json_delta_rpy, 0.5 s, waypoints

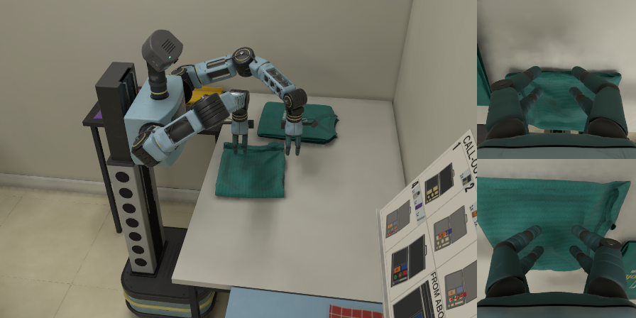R 340 51 109, 0 1 -100, -9 100 1, 43, tips 19 -30 131, 19 29 131, -19 29 131, -19 -29 131. L 544 65 109, -1 -1 -100, 8 -100 0, 43, tips 19 30 131, 19 -30 131, -19 -29 131, -19 30 131. Base. Camera 587 -1518 1270, -13 78 -61, 99 14 -3

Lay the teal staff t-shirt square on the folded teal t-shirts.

{"right": {"position": {"x": -44.1, "y": -139.5, "z": -23.7}, "rotation": {"roll": 0.0, "pitch": 0.1, "yaw": 1.9}, "grip": 0.39, "index": {"index_x": 0.0, "index_y": 0.1, "index_z": 0.0}, "middle": {"middle_x": 0.0, "middle_y": 0.2, "middle_z": 0.0}, "ring": {"ring_x": 0.0, "ring_y": -0.2, "ring_z": 0.0}}, "left": {"position": {"x": -48.4, "y": -131.1, "z": -23.9}, "rotation": {"roll": 0.2, "pitch": -0.3, "yaw": 1.7}, "thumb": {"thumb_x": 0.0, "thumb_y": 0.1, "thumb_z": 0.0}, "index": {"index_x": 0.0, "index_y": -0.3, "index_z": 0.0}, "middle": {"middle_x": 0.0, "middle_y": -0.1, "middle_z": 0.0}, "ring": {"ring_x": 0.0, "ring_y": 0.3, "ring_z": 0.0}}, "base": {"forward": -0.2, "left": 0.3, "turn_left": 0.0}}
